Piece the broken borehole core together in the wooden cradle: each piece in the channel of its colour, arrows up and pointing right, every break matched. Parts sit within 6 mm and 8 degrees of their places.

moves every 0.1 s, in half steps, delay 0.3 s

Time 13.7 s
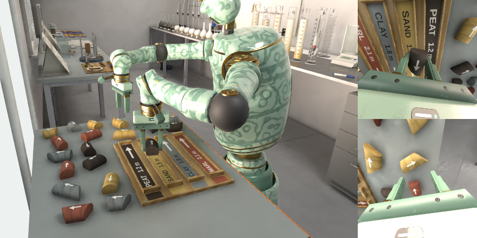C523 R441617548500600500440500580066e476563612 L479615452500600501402500482041e531559402

R534508510 L500498458498490500500
R518504506 L500498480498494500500
hold
L500500500500500500500
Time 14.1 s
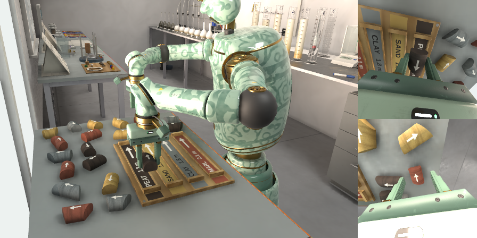C523 R456620553499600500440500580066e479566622 L478615431500600500408500462041e544556399

hold
hold
hold
hold
R502504500500498500500 L502506502
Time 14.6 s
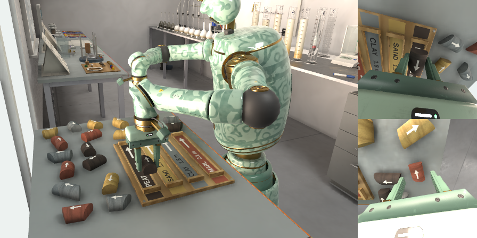C523 R457620553500600500440500580066e479566623 L478615429500600500408500460041e544556399

R504514500 L502514502
R504526500 L500526502
R502534500e504528500 L500536500
R502536500e506530498 L502538498
R502534500 L502536498
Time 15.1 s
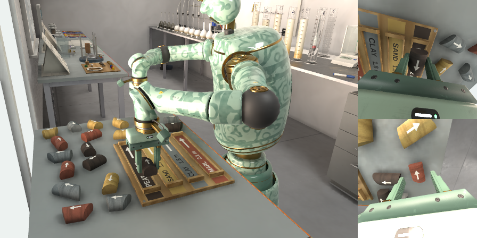C523 R458623553500600500439500579066e479568622 L478618429500600500408500460041e544556399

R500526500 L504528496
R500520500 L504520496
R502512502 L502510498
R502506502500500500467 L502506500500500500515
